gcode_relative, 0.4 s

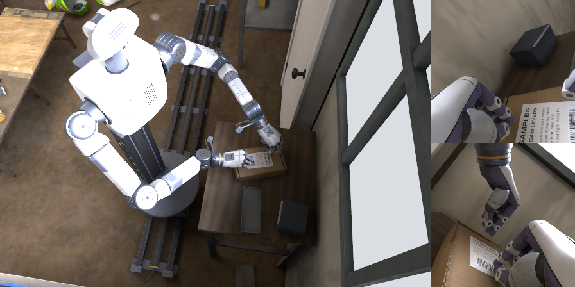R 500 199 75, 53 45 -72, 55 46 70, 0, tips 14 41 122, 19 50 125, 7 44 68, -10 42 61, -22 40 55. L 553 284 97, 28 -4 -96, -94 17 -28, 0, tips 13 -43 122, 23 -50 126, 3 -51 126, -13 -51 122, -27 -52 110. Base. Camera 812 -361 1435, -32 35 -88, 77 63 -3

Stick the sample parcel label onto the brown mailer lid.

T1 M100 (thumb) -0.8 -4.6 0.9
T1 M100 (index) -0.7 4.5 1.7
T1 M100 (middle) 0.1 1.1 -4.4
T1 M100 (ring) 0.1 0.9 -3.6
T1 M100 (little) 0.0 1.2 -3.6
T2 G91 G1 X0.0 Y0.0 Z0.0 A0.0 B0.0 C0.0 S0.1
